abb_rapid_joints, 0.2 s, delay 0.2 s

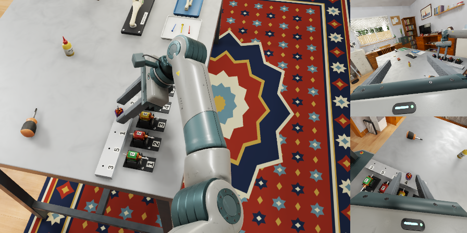R joints 62 20 -43 54 -92 94 -80, 734 -115 849, -15 65 -75, 97 23 0, 50. L joints 8 39 15 128 -106 50 -19, 611 313 1058, 82 -57 -7, -57 -82 -8, 128. Torso joints 661. Camera 268 -357 1585, 53 11 -84, 16 -99 -3
T_ROB_R: MoveAbsJ [62.4,20.1,-42.8,53.7,-91.6,94.2,-79.7], vmax, fine, tool0;
T_ROB_R: g_MoveTo 49.9;
T_ROB_L: MoveAbsJ [8.1,39.2,14.6,127.7,-106.4,50.5,-19.4], vmax, fine, tool0;
T_ROB_L: g_MoveTo 128.0;
Set_torso [660.8];

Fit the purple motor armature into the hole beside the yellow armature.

T_ROB_R: MoveAbsJ [68.7,23.0,-41.9,51.2,-88.7,100.4,-79.9], vmax, fine, tool0;
